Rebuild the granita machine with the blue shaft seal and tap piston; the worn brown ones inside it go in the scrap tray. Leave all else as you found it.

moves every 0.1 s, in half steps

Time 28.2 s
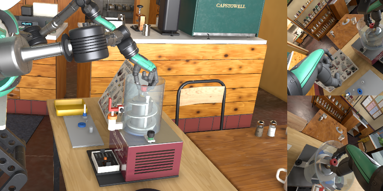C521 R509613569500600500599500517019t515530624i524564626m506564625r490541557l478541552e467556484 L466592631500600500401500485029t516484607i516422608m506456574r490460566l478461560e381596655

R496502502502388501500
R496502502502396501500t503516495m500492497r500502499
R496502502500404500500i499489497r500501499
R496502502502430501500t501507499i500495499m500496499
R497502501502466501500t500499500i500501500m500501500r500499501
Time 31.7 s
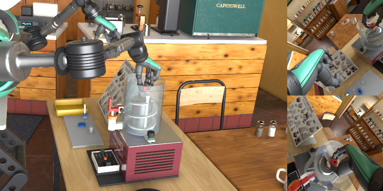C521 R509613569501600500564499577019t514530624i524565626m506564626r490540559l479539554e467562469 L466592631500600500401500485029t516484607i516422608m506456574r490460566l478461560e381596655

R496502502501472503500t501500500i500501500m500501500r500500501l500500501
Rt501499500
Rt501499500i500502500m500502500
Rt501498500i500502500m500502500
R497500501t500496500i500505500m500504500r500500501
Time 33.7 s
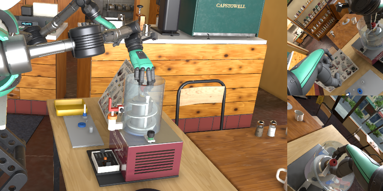C521 R509613569500600501549501413029t515525624i524568626m506569625r490540566l479539560e462561513 L466592631500600500401500485029t516484607i516422608m506456574r490460566l478461560e381595655

R498500499498514499500i500494500m500496500
R499500497498502499500t500504500i500494500m500496500
R498500499500502500500t500499500i500494500m500496500
Ri499499500m500496500
R500500500500480500500m500496500e506484480 Le500498500
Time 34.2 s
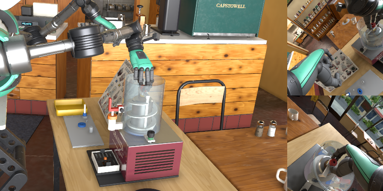C521 R509613569500600501547500412023t515526624i524564626m506564625r490540566l479539560e461562515 L466592631500600500401500485029t516484607i516422608m506456574r490460566l478461560e381595655

R500500500500436500500t500502500i499496499m501500500
R500500500500402500500t501508499i499492499m500498499r500500499l500500499
R498500499499388502500t501512497i499490498m500496498r500500497l500500497
R497500501499388502500t501515496i499489497m499494498l501500497
R497502501499388502500t501516495i498488496m500493497r500500497
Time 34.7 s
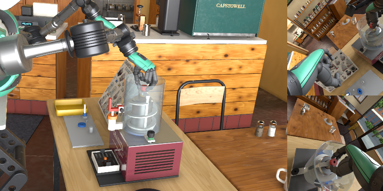C521 R509613569500600500599500484019t515529624i524563627m506563625r491540564l479539557e466555493 L466592631500600500401500485029t516484607i516422608m506456574r490460566l478461560e381595655

R497500501502388501500r500500497l501501498
R496500500502388501500l500500498
R494502501502392501500i498487496r500500497l500500498
R494502501501400503500r500500497l500500498
R494500501499410502500t502511497i499490497m500494498r500500498
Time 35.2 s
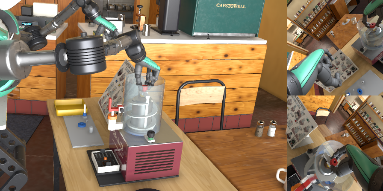C521 R509613569500600500568500573019t514530624i524564626m507563625r491540559l479540554e467560471 L466592631500600500401500485029t516484607i516422608m506456574r490460566l478461560e381595655

R494500501502444501500t501504499i499497499m500498499r500500501l500500501
R496500500502480501500t501500500i500501500m500501500
R496500500501496503500t501499500i500502500
R497500501501506503500t501498500i500502500m500502500
R497500501499540502500t501497500i500502500m500502500
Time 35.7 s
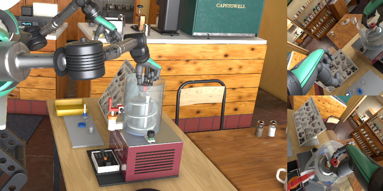C521 R509612569501600501555499584023t514527624i524566626m506566625r491540561l479540555e467563469 L466592631500600500401500485029t516484607i516422608m506456574r490460566l478461560e381595655

R497500501499574502500t501494500i499506500m500505500r500500501l500500501e502484523
R499500502500596500500i500506499m500506500r500500502l500500502
R502498501500608500500t500497500i500504499
R503498499500614500500i500501499m500501500r500500502l500500502
R504498500500616500500r499500502l500500502
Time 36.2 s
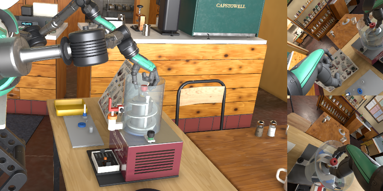C521 R508612569499600501600501504035t515522624i524572625m506572625r491540563l478540557e467558481 L466592631500600500401500485029t516484607i516422608m506456574r490460566l478461560e380595655

R502500501498616499500i500499500
R500500500498614499500r500500502
R500498500498614499500r500500502l501500501
R500498500498614499500i500499500m500499500
R497498501498586499500t500504500i500495500m500495500
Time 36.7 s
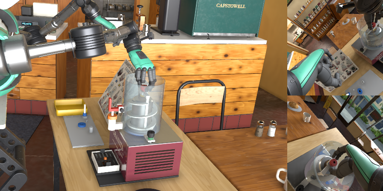C521 R509613569500600501556501417034t515522624i524571625m506571625r490540566l479540559e463560509 L466592631500600500401500485029t516484607i516422608m506456574r490460566l478461560e380595655

R496500500498542499500i500495500m500495500
R499500497i500495500m500495500
R500500496500504500500t500503501i500499500m500495500
Rt500503501m500495500
Rt500504500m500495500
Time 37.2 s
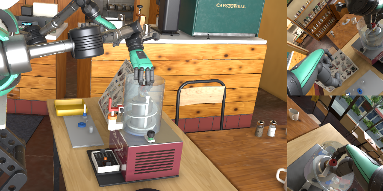C521 R508613569500600501546501411023t515527625i524567626m506563626r490540566l479540559e461562515 L466592631500600500401500485029t516484607i516422608m506456574r490460566l478461560e380595655

R499500502500472500500t500500499m500494500
R502500501500428500500t500505499i500497500m500498499
R501500498500398500500t501510498i499494499m500495497r500501498l500500498
R500500500500388500500t501517496i499491498m500492496r500500497
R499500502500388500500t501518495i499492497m499491496r500500497l500500497
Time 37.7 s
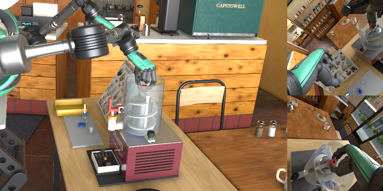C521 R509612569500600500595500468019t515529624i524565626m506562625r490540564l479540558e466557497 L466592631500600500401500485029t516484607i516422608m506456574r490460566l478461560e380595655

R499502502499388502500i499491497m499490496r500500497
R497502501499388502500r500500497l501501498
R497500501502388501500r500500497l501501498
R496502502502392501500r500500497l500501498
R496502502502400501500
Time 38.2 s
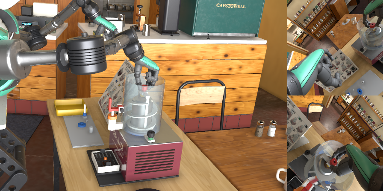C521 R509612569500600500577500564018t515530624i524565625m505562625r490540560l479541554e467560472 L466592631500600500401500485029t516484607i516422608m506456574r490460566l478461560e380595655

R496500502502416501500t501511497i499494498m500493497l500500499
R496500502502452501500t500502500i500499500m500498500r500500501l501500501
Rt500499500i500501500m500501500
R494500501499498502500t500499500i500502500m500501500
R494502501t501499500i500502500m500502500
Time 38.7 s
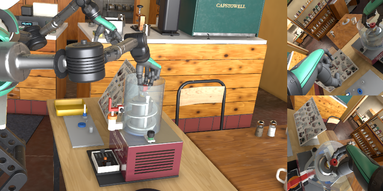C521 R509612569501600501554499584022t514528625i524566625m505564626r490540560l479541555e467564469 L466592631500600500401500485029t516484607i516422608m506456574r490460566l478461560e380595655

Rt501498500i500503500m500502500
Rt501495500i500505500m501507499r500500502l500499501
Rt500495500i500503500m501508499l500499503
Ri499502500m502507499r500500502l500498503
R501500498500512500500m501502500r500500502
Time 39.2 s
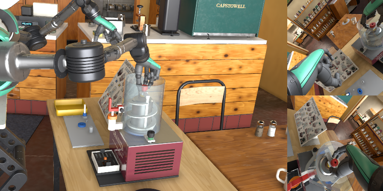C521 R508612569500600500555500584034t515523625i524571625m506574625r490540563l479539558e467564469 L466592631500600500401500485029t516484607i516422608m506456574r490460566l478461560e380595655

R501500498500546500500m500499500r500500502l500500502
R500498500500578500500r500500502
R499498502500598500500r500500502
R499498502501606498500
R501498503499612497500
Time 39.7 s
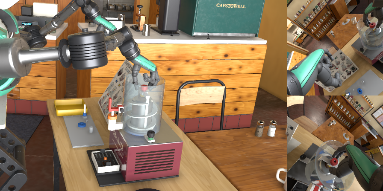C521 R508613569499600501598500520034t515523625i523571625m506572625r490540566l479539559e467558477 L466592631500600500401500485029t516484607i516422608m506456574r490460566l478461560e380595655

R502498501498614499500
R502498501498612499500
R500498500498612499500
R498498499498614499500
R497498501500610500500t500502500i500499500m500499500
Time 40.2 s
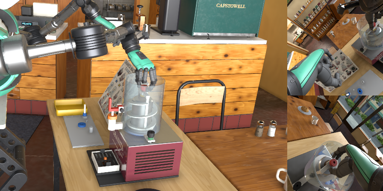C521 R509612569500600501574501433034t515523625i523571625m506572625r490540566l479539559e464559505 L466592631500600500401500485029t516484607i516422608m506456574r490460566l478461560e380595655

R497498501500576500500t500505500i500495500m500496500
R497500501497532501500t500505500
Rt500505500i500495500m500496500
R499500497500502500500t500505500i500495500m500496500
Rt500500499i500495500m500496501
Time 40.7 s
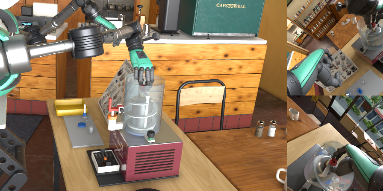C521 R508612569500600501546501411024t515527625i524566626m506567625r490540566l479539559e461562515 L466592631500600500401500485029t516484607i516422608m506456574r490460566l478461560e380595655

R500500500500498500500i500501500m500496501
R500500500500462500500t500500499m500495500
R500500500500418500500i500498499m500499499
R499500497500394500500t500506499i500494499m500497498
R498500499500390500500t501512497i499491498m500494497r500500498l500500498
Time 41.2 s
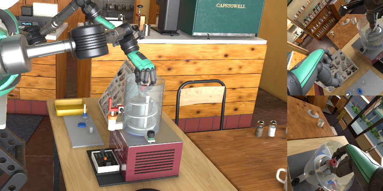C521 R509613569500600500588500453021t516528624i524565625m506563625r490540566l479539559e465558501 L466592631500600500401500485029t516484607i516422608m506456574r490460566l478461560e380595655

R497498501500390500500t501517495i498490497m500492497r500500497
R497500501499388502500t501516496i498490497l501500497
R496500502499388502500t501515496r500500497
R496500502502388501500t501514496i499489497r500500497l501501498
R494500501502394501500l500500498
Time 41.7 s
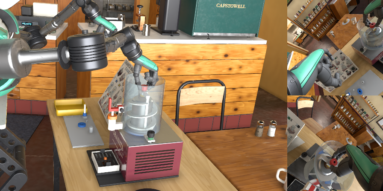C521 R509612569501600500586500552019t515530624i524565626m506563625r491540561l479540555e467559475 L466592631500600500401500485029t516484607i516422608m506456574r490460566l478461560e380595655

R494500501501402503500r500500497l500500498
R496500502501422503500t501507498i499494498m500496498r500500499l500500499
R494500501502460501500t500501500i499499500m500499500r500500501l500500501
R494500501502488501500t500499500i500501500m500501500
Rt501499500i500502500m500501500
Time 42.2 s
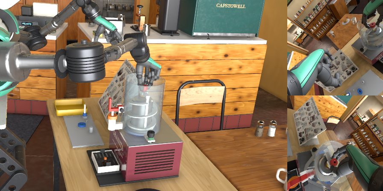C521 R509612569501600500554499584022t514528624i524566626m506564625r491540561l479540555e467564469 L466592631500600500401500485029t516484607i516422608m506456574r490460566l478461560e380595655

R496500500501518503500t501498500i500502500m500502500
R497500501501554503500t501497500i500503500m500502500
R497500501499584502500t500495500i500505499m500506499r500500502l500500502
R499500502500602500500m500506499
R502498501500610500500i500502500m501505500
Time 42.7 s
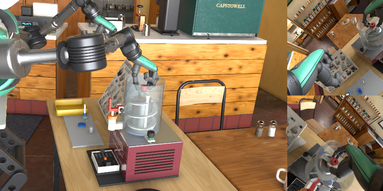C521 R508612569500600501593500537033t514523624i524571625m506572625r491540563l479540557e467559474 L466592631500600500401500485029t516484607i516422608m506456574r490460566l478461560e380595655

R503498502500614500500m501501501r500500502l500500502
R504500500500616500500
R502498501498616499500t501499501r499500502
R500498500498616499500l500500501
R497498501498614499500r500501502
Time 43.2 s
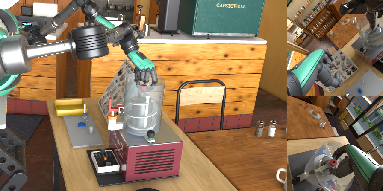C521 R509612569500600501585501447034t515522624i524571625m507572626r490540565l478540559e465558500 L466592631500600500401500485029t516484607i516422608m506456574r490460566l478461560e380595655

R497500501498606499500t500503500i500497500m499496500l501499501
R497500501498570499500t500506500i500495500m499494500
R498500499498528499500i500495500m500494500
Rt500505500i500495500m500494500
R499498497500502500500t500505500i500495500m500494500
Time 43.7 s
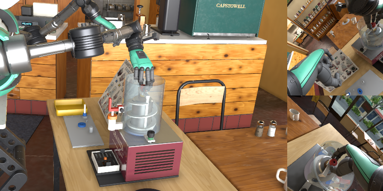C521 R509612569500600500547500412023t515527625i524565626m506565626r491541566l479539560e461562514 L466592631500600500401500485029t516484607i516422608m506456574r490460566l478461560e380595655

Rt499500500i500497500m500499500
R499500502500494500500t500507498i499497499m500497498r500500499l500500499
R499500502500456500500t501514496i499495498m500495497r500500497l500500498
R500500500500412500500t501518494i498492497m500491496l500500497e526466415
R499500497500392500500t501516495r499500497l501500497
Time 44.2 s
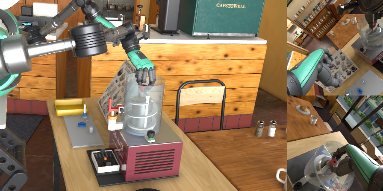C521 R509612569500600501579500439019t515530624i524564625m506564625r491540564l479539557e464558506 L466592631500600500401500485029t516484607i516422608m506456574r490460566l478461560e380595655

R499500497499388502500t501516495i499491497m500490496r499500497
R498500499499388502500r500500497l501501497
R497500501500388500500i499491498r500500497
R497500501502388501500
R497500501501390503500r500501497l500500498
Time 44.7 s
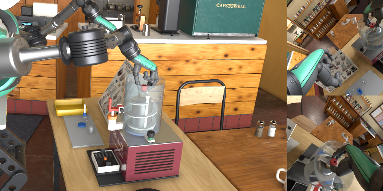C521 R509612569500600500593500538019t516530624i524564625m507564625r490540560l479540554e467557478 L466592631500600500401500485029t516484607i516422608m506456574r490460566l478461560e380595655

R497500501502396501500
R496502502502402501500t500515496
R496500502502430501500t500507498i499496499m500495498
R496500502502468501500t501500500i500501500m500499500r500499501l500500501
Rt501499500i500502500m500501500
